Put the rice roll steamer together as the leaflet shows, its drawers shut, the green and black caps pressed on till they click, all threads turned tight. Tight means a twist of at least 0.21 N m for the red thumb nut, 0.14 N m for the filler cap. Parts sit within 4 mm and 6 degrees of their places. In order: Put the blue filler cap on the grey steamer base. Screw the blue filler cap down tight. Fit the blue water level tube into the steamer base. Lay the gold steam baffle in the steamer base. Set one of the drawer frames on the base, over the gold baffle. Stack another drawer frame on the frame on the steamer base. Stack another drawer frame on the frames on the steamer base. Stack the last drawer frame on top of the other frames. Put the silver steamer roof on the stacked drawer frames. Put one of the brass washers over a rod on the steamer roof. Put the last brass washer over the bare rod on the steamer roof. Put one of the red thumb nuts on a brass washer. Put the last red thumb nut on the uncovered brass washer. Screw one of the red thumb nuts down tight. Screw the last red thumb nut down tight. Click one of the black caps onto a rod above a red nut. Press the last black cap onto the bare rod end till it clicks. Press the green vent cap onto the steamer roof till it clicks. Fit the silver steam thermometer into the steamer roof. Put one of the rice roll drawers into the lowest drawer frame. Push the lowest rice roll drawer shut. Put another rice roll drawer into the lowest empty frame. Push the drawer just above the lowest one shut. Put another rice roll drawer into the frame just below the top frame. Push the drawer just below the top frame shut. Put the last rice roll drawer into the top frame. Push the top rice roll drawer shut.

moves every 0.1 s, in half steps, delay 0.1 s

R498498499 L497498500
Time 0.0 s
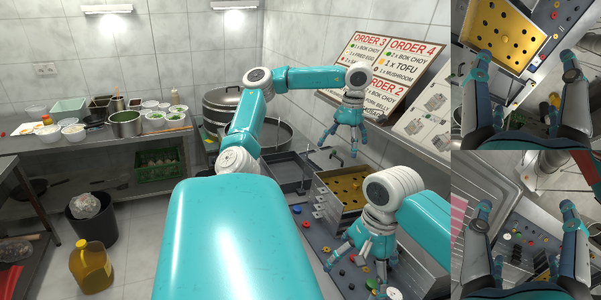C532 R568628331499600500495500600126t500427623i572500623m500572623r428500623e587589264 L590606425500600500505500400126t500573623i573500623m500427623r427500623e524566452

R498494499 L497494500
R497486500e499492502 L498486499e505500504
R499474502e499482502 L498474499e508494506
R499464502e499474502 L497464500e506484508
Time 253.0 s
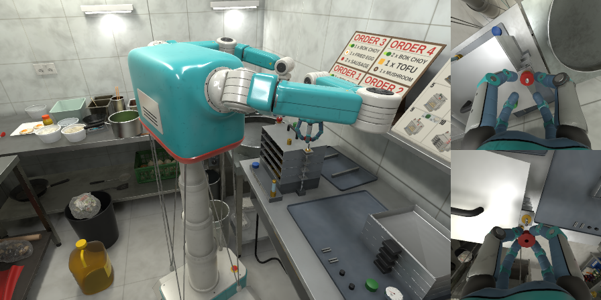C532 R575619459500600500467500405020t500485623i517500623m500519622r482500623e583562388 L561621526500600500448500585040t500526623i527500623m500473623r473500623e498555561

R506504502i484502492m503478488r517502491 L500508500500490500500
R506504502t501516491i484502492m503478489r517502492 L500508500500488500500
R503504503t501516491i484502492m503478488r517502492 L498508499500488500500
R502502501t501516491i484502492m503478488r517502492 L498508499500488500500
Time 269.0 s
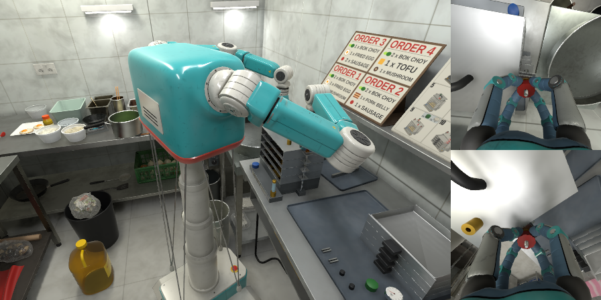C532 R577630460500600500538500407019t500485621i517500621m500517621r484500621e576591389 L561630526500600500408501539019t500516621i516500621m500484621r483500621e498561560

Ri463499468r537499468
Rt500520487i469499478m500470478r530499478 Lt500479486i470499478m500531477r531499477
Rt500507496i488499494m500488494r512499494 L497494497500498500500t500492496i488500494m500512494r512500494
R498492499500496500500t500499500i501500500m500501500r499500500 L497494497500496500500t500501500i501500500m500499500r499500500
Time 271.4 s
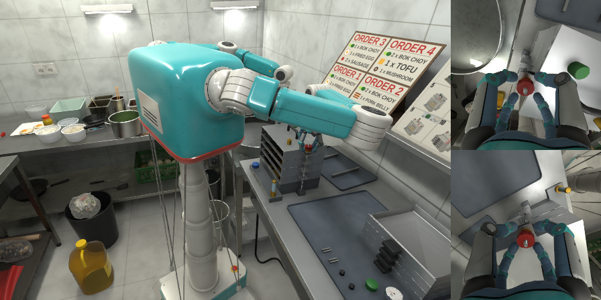C532 R577630459500600500430500571040t500473623i527500623m500527623r473500623e582573388 L561629526500600500600500499041t500527623i526500623m500473623r473500623e498560560

R498496499500388500500 L498498499502388501500
R498498499500390500500 L498498499500390500500
R498498499500390500500 L498496499500390500500
R498496499500390500500 L497496500502390501500
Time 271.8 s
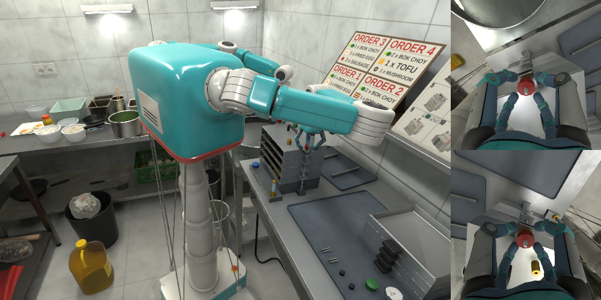C532 R577630459500600500400500506040t500473623i527500623m500527623r473500623e582571388 L561630526500600500575500566041t500527623i526500623m500473623r473500623e498560560

R498496499498390499500 L498498499502390501500
R498498499500388497500 L498498499500388500500
R497498500501388498500 L498496499500388500500
R498496499500392500500 L497496500502390501500
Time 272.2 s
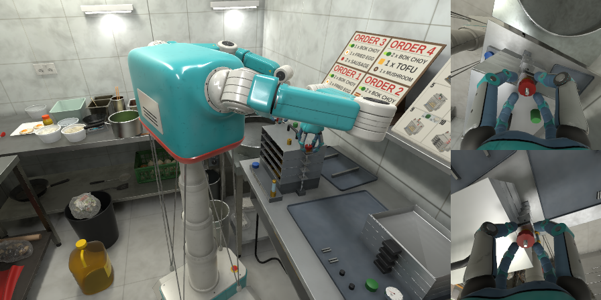C532 R577630459500600500428500430040t500473623i527500623m500527623r473500623e583568388 L561630526500600500501500600041t500527623i526500623m500473623r473500623e498559560

R498496499500402500500 L498498499502392501500
R498498499500418500500 L500498497500398500500
R498498499500454500500 L498496499500438500500
R498496499500484500500 L497496500500478500500
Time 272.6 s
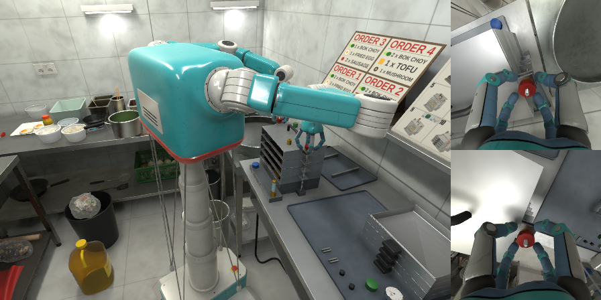C532 R577630460500600500488500401040t500473623i527500623m500527623r473500623e583566389 L561630526500600500431500572041t500527623i526500623m500473623r473500623e499559559

hold
hold
R498498499500506500500t500503500i495500499m500497500r504500500 L498498499500506500500t500496500i497500500m500503500r504500500
R498498499500514500500t500511500m500490500r510500500 L498498499500512500500t500489500i490500500m500511500r511500500
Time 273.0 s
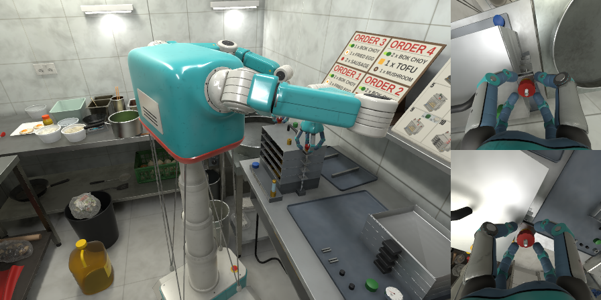C532 R577630459500600500489500401040t500473623i527500623m500527623r473500623e583566389 L561629526500600500430500571041t500527623i526500623m500473623r473500623e499559560

R498498499500518500500i495500499r510500500 L498498499500518500500t500492497i488500496m500512496r512500496
R498498499500526500500t500504500i496500500m500495500r505500500 L498496499500528500500t500498500i498500500m500502500r502500500
R498498499500560500500t500499500i496500500m500496500r504500500 L498496499500560500500t500501500i497500501m500503501r499500500
R498498499500594500500i496500501m500500499r500500499 L498496499498592499500t500488495i484500493m500516493r518500492
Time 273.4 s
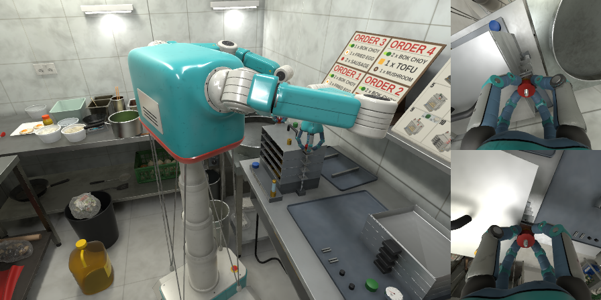C532 R577630459500600500462500407025t500480623i521500623m500519623r481500623e583567388 L561630526500600500452500588027t500521623i519500622m500480623r479500623e499559559

R498498499500608500500i496500500m500501500e500502500 L498498499498606499500t500475486i468500478m500533478r534500478
R498498499500610500500t500507497i492500496m500490496r511500495 L498498499501610498500t500470479i463500466m500538466r540500466
R497496500500610500500t500517491i478500487m500476487r525500486 L498496499501612498500t500476484i469500475m500532475r534500474
R497496500500610500500t500524486i469500478m500467477r534500477 L498496499498610499500t500480488i473500481m500527481r529500480
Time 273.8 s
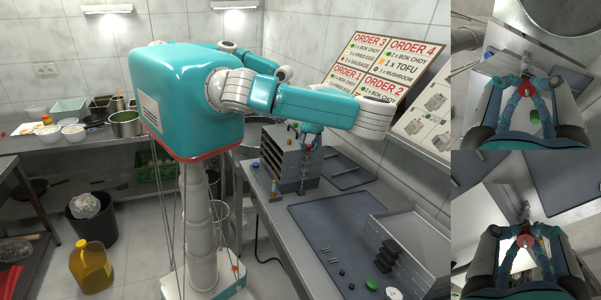C532 R577630459500600500411500455023t500481623i518500623m500518623r482500623e583568388 L561630526500600500521500598019t500517622i515500621m500484621r483500621e499559559

R498496499500612500500i470500479m500469478 L500496497498612499500
R498494499500612500500t500521487i471500480r532500478 L498496496498612499500t500477485i470500477m500531477r533500476
R498494499500610500500 L498494496500610500500t500475483i467500473m500534473r536500472
R498494499500610500500 L498494496500610500500t500472479i464500468m500536468r538500467
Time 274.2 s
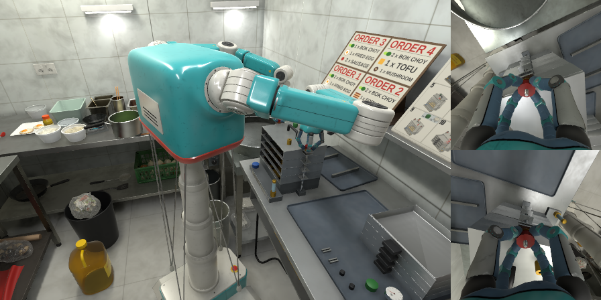C532 R577630460500600499411500546020t500483622i517500622m500516622r483500622e582572388 L561630526500600500591500540019t500517621i515500621m500484621r483500622e498560560

R498494499501610498500 L498494496498610499500
R498494499501612498500 L498494496498612499500i464500469
R498494499502612501500 L497494495498612499500t500473480
R498494499502612501500 L497494495498612499500
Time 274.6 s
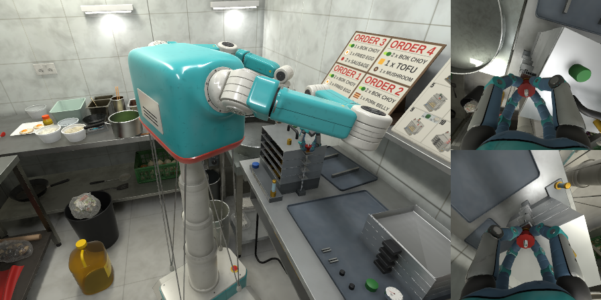C532 R577630460500600500464500593020t500483622i517500622m500516622r483500622e581574388 L561630526500600500595500469019t500516621i515500621m500484621r483500621e498560560

R498494499500610500500 L497494495498610499500
R497494497500610500500 L497494495500610500500
R497494497500612500500t500524485i468500476m500466474r535500474e497510500 L495494496500612500500
R497494497500610500500t500523486i469500477m501467475r534500475 L495494496498612499500
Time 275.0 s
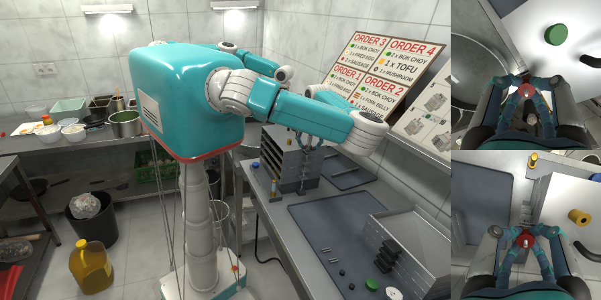C532 R577630460500600500545500589020t500483622i517500622m500516622r483500622e580578388 L561630526500600500541500409019t500516621i515500621m500484621r483500621e498560560

R497494497502610501500t500521487i471500480m501469478r531500478 L495494496498610499500
R497494497502612501500 L495494496500612500500
R496494499500610500500m501469478 L495494496500612500500
R496494499500610500500 L494494498498610499500
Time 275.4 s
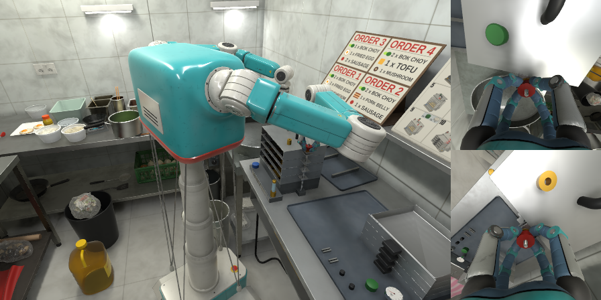C532 R577630459500600500596500527020t500483622i517500622m500516622r483500622e579581388 L561630526500600500460500408019t500516621i515500621m500484621r483500621e498561560

R496494499500612500500 L494494498498612499500
R496494499500610500500t500524485i468500477m501466474r535500474e493518502 L494494498500610500500
R496494499500610500500t500521487i472500480m501469478r532500478 L494494498500610500500
R497494500501608498500t500524485i468500477m501466474r535500474 L496494499500610500500
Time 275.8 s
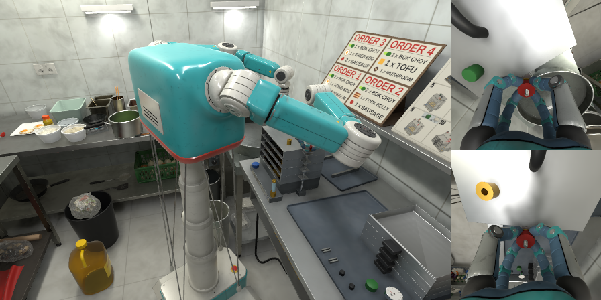C532 R577630459500600499585500447020t500483622i517500622m500516622r483500622e578586388 L561630526500600500405500468019t500516621i515500621m500484621r483500621e498561560

R497492500501590498500t500521488i472500481m501469478r532500478 L496494499498602499500
R497492500502568501500t500522486i470500479m501468476r534500475 L496494499498588499500
R497494500500538500500t500521487i471500480m501468477r532500477 L496494499500554500500t500475483i467499474m501533474r536499472
Rt500522486i470500479m501468476r534500475 Lt500480487i473499481m501528481r530499479
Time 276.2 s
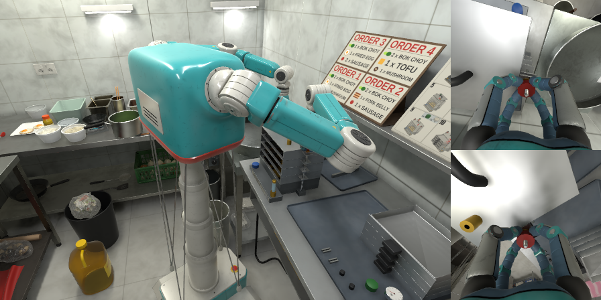C532 R577630459499600500539500408020t500483622i517500622m500516622r483500622e576590389 L561630526500600499407500537019t500516621i515500621m500484621r483500621e498561560

R497492500501502498500t500525484i467500475m501465472r537500471 Lt500479487i472499480m501529480r531499478
Rt500524484i468500476m501465473r536500472 Lt500476484i469499476m501532475r534499473
Rt500522486i470500479m501468476r533500475 Lt500477485i469499477m501531477r534499475
Rt500518489i475500484m501473482r528500481 Lt500484491i478499487m501522487r524499485
R497494500500498500500t500507497i491500496m500490495r511500495 Lt500494497i492500496m500508496r509500496
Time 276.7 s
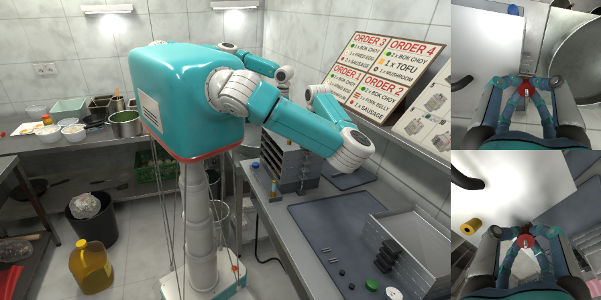C532 R577630459500600500537500407020t500483622i517500622m500516622r483500622e576591389 L561630526500600500408500540019t500517621i515500621m500484621r483500622e498561560

R497494500500494500500t500499500i501500500m500501500r499500500 L496494499500496500500t500501500i501500500m500499500r499500500
R497494500500490500500t500498500i502500500m500502500r498500500 L496494499500492500500t500502500i502500500m500498500r498500500
R496494499501482498500t500497500i503500500m500502500r498500500 L497496500500482500500t500503500i503500500m500498500r498500500
R496496499501446498500t500496500i504500500m500503500r497500500 L497496500500446500500t500504500i504500500m500497500r497500500
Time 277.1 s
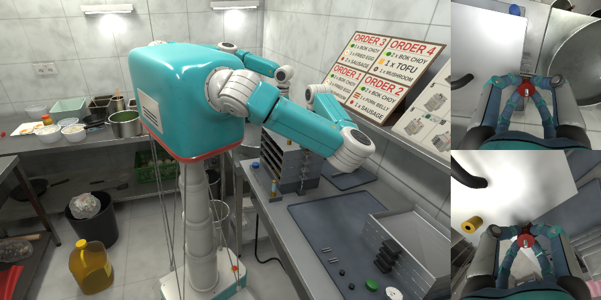C532 R577630459500600500542500409025t500481622i519500622m500519623r480500623e576590389 L561630526500600500406500535025t500519622i518500622m500481622r480500622e498561560

R498498499498410499500t500494501i507500501m500507500r493500500 L498498499500408500500t500506500i507500500m500493500r495500500
R498498499498394499500t500495501m500508500 L498498499502392501500t500505501i507500501m500492501r495500501
R498498499500390500500t500496500m500505500 L498498499502390501500t500504501i506500501m500494501r496500501
R498498499500390500500i503500500 L498496499500390500500m500497501
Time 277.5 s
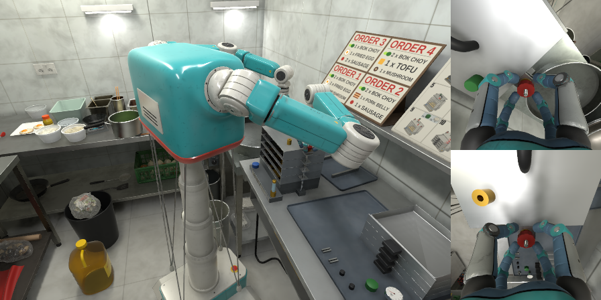C532 R577630460500600500589500454038t500475623i525500623m500526623r475500623e577587388 L561630526499600500405499470037t500525622i524500622m500474623r475500623e498561560

R498498496498388499500 L497496500500390500500r498500500
R497496497500388500500t500499500r499500500 L497498500502390501500
R498496499500388500500 L498498499502388501500t500501500
R500498500500390500500 L498496499500388500500
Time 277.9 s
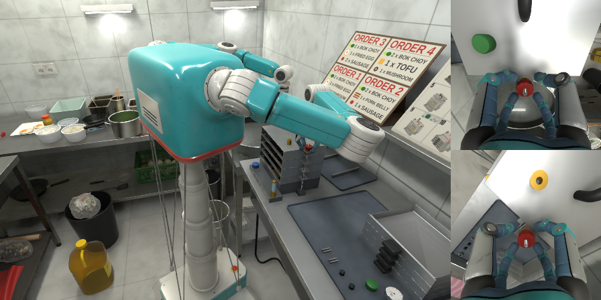C532 R577630459500600500593500536040t500473623i527500623m500527623r473500623e579582388 L561630526500600500459500409040t500526623i526500623m500473623r473500623e498560560

R498498499498390499500 L498496499500390500500
R498496499498390499500 L498498499502390501500
R498496499500390500500 L498498499502390501500
R498498499500390500500 L498496499502390501500
